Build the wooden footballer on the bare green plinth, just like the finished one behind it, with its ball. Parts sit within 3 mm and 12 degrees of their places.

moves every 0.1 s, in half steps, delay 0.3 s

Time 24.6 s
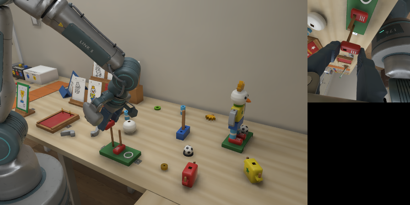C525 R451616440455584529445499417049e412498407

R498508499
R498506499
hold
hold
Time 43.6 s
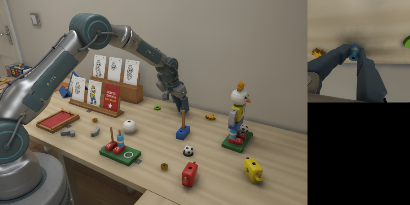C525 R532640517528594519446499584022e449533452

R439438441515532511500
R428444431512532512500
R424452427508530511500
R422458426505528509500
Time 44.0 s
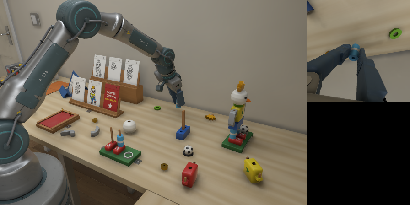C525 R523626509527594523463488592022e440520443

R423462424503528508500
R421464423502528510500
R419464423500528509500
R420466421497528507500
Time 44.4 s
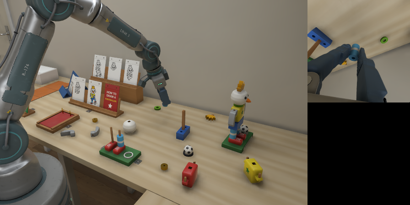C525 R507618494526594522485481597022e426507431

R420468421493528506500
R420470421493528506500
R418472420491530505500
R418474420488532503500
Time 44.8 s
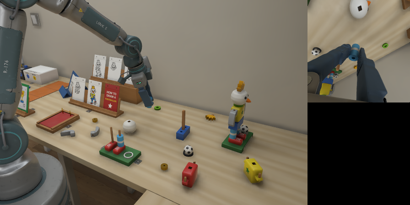C525 R490611478526595516506481598022e409499418

R418480420485534500500
R423486420485534500500
R432496429484532497500
R446506442484530497500
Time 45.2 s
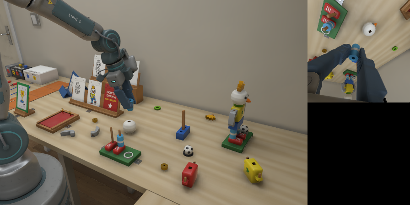C525 R473606461527596503529488595022e393495406

R463520461484528497500
R480528477486524496500
R491532491490514498500
R495530496
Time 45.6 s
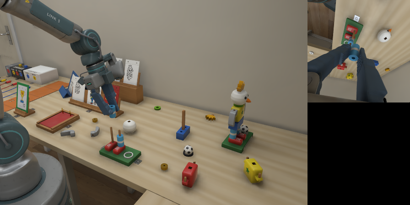C525 R461607449529595487549497587022e387495401

R497518496500502500500
hold
R498498499
hold
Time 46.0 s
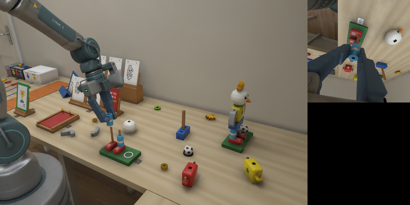C525 R460614448529594481555500583022e391495405

hold
hold
R501500498
R503504499
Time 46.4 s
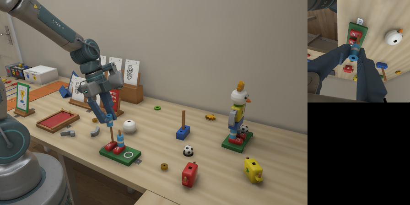C525 R460614448529594481555500583022e391495405

R503508499
R501508498
R501508498501500498500
R498508499
R498510499
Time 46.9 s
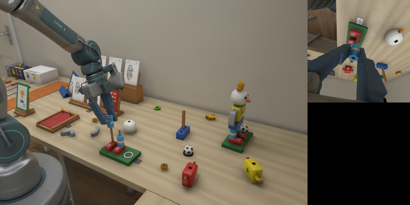C525 R461615448529594481555500583022e392495406

R499510497
R499508497
hold
hold
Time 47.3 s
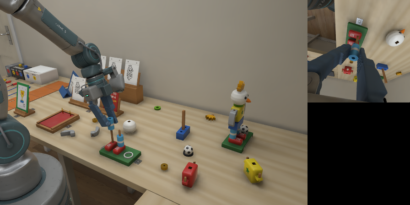C525 R461618448529594481555499583022e393495407

hold
R498520499
R498544499
R500554500
R498550499
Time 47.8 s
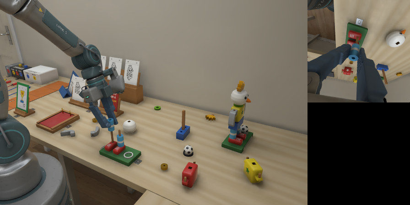C525 R461619448529594482555499583022e394495409

R498538499500500500500
R498526499
R499512497
hold
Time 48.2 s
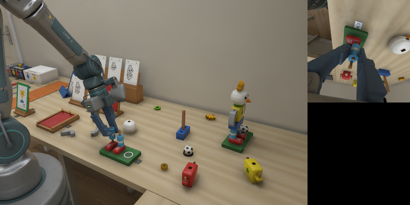C525 R461630448529594481555499583022e401497416

R499500497
hold
R499500497500500500510
R499498497500500500508
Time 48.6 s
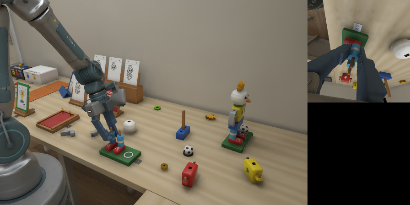C525 R461632448529594481555500583022e402497417

hold
R500498500
hold
hold
hold
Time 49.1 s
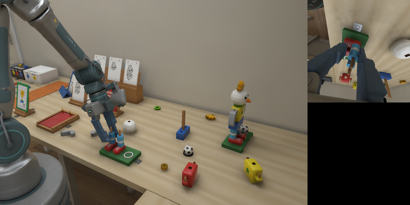C525 R461632448529594481555500583031e402497418

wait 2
R491470505
R485444513
R491432520508498502500
R510440527514496502500
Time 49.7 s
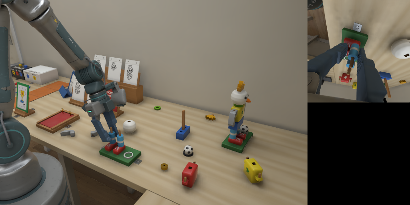C525 R460630449529594481555500583030e401497416

R539452534516496503500
R567464545516496503529
R588476548514496502500
R593484546511498501540
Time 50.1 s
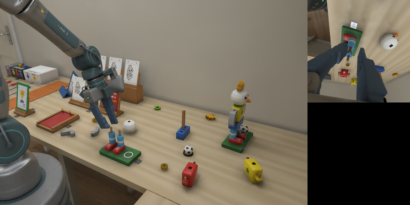C525 R463618454528595489554494584031e395495409

R597490543507498499540
R597494543505496498518
R598498541
R599500539499498497500
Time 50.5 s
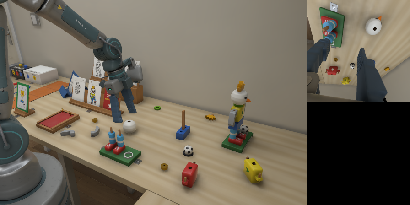C525 R482614465527596497552488585086e406498417

R599504538495500497500
R600508536493500497500
R597514534491500496500
R590520529486500496500
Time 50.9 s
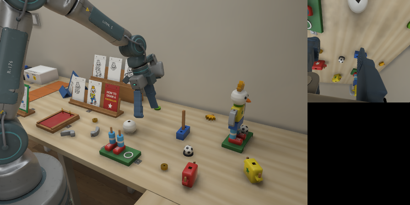C525 R504615473527596497551489585089e421504427

R576530518485500495500
R558540507486500496500
R537542497491500496500
R520538494493500497500
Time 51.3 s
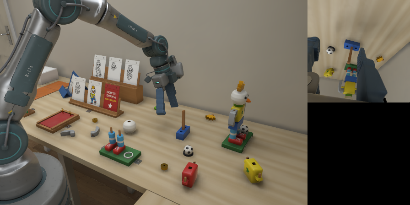C525 R523620479528595488551496586089e436515437

R507520494
hold
R499496497
hold
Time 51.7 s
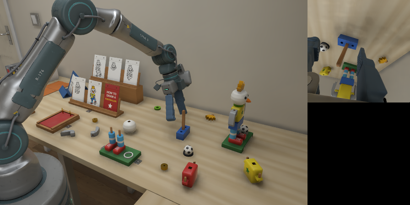C525 R529628479529594482551501586089e442521442

R502502496
R507522490
R512544484500500500495
R515554483
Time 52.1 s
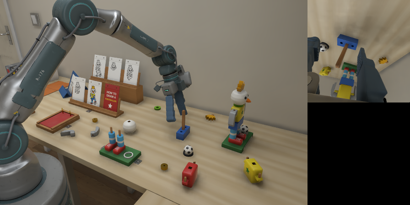C525 R529628479529594482551500586089e442521442

R516550485501500498493
R510540487
R507528490500500500493
R502514492
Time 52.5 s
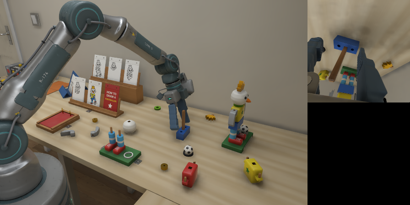C525 R533640476530594482551500586082e447525443

hold
hold
hold
R499496497501500498485
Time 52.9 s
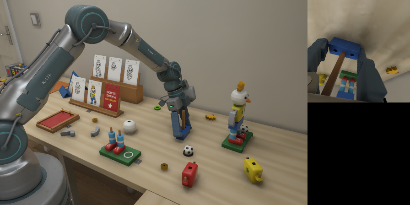C525 R533643475529594482551500586075e449527443

hold
hold
hold
hold
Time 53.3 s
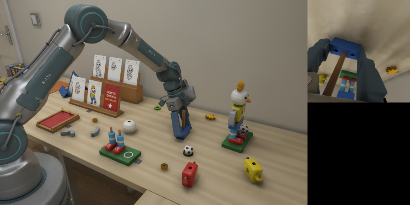C525 R533643474530594483551500586070e449527443

hold
R496476498504506500500
R495456497509512500500
R488444492513522500500
R479448488518530500500
R468450483520534500500
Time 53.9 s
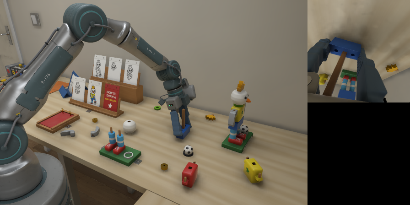C525 R533638474530594484555497584070e447524441

R458452476520534500500
R452456471519534502500
R446460468516534503500
R441462466513534506500
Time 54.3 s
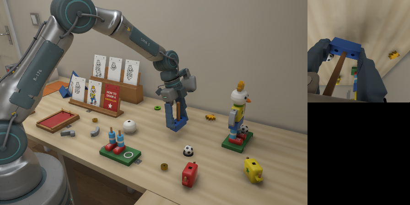C525 R527628471527596491572486567070e440516435

R437462464512536508500
R434462461512538508500
R433464460509536509500
R431466459505536509500
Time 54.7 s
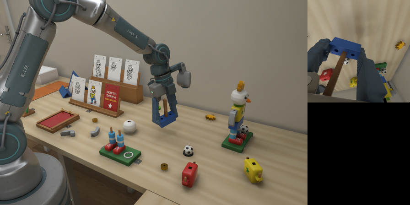C525 R515620464523597495588482545070e430508427

R431468459503538512500
R431470459500538513500
R432470457499536513500
R434472458495536511500
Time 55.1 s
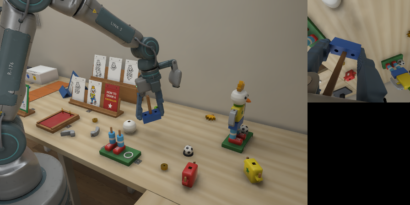C525 R500614456516599495597486518070e419501419

R434476461492536512500
R437480464490536513500
R440484463487536514500
R444490465485534513500
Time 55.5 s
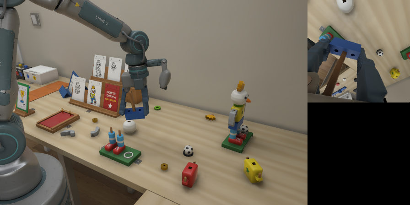C525 R486608448506599490599493491070e410498414

R448496469485534513500
R457506473484532510500
R468514479484530510500
R478520485485526508500
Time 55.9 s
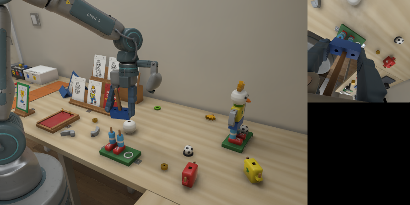C525 R474606441493598481594500466070e406497412

R486524491488522507500
R493528497491512505500
R496526498496506503500
R498516499500502500500
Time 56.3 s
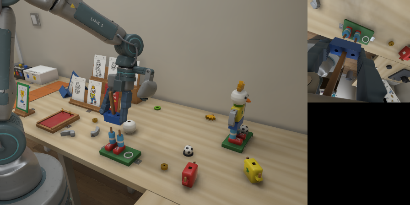C525 R469611437483595473585501448070e411499415

hold
hold
hold
hold
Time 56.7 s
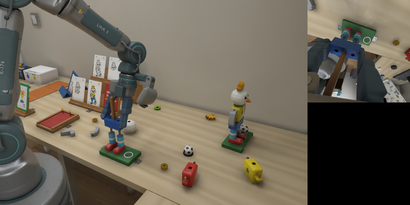C525 R469615437481594472584501445070e414499417

hold
R498502499498500499500
R496506498
R496508498
R498508499
R498510499
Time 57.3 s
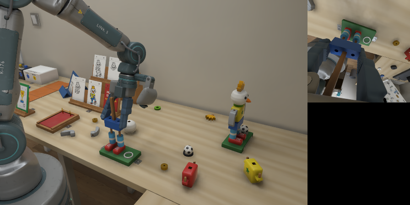C525 R469616437482594471584500445070e414500417

R498510499
R499508497
R499508497
R498510499
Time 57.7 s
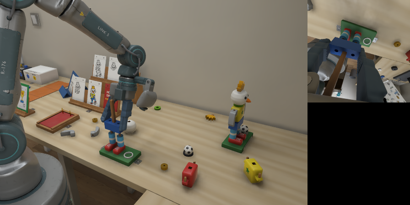C525 R469618437481594471584500445070e415500418

R498510499
R499510497
R499508497
R499508497
